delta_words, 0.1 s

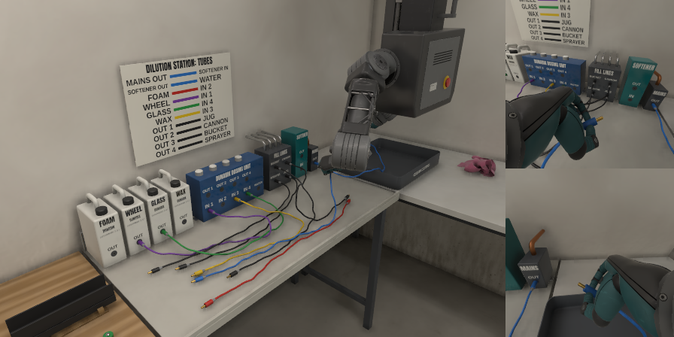R 516 636 1833, -45 88 -18, -34 2 94, 2, tips 20 36 106, 18 59 107, 6 46 62, -10 43 55. L 306 627 1423, 16 80 58, 96 1 -28, 2, tips 19 -34 106, 19 -57 107, 6 -45 62, -10 -44 55. Base. Camera 789, -1 39 92, 100 3 0

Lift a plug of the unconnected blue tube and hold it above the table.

R left 40 down 14 near 39 tipaway 1 cw 6 tipright 2 close 2t501510495i502491495m500499501r500500500 L left 1 tipaway 0 close 2t501492496i501508496m500500500r500500500 B500500500
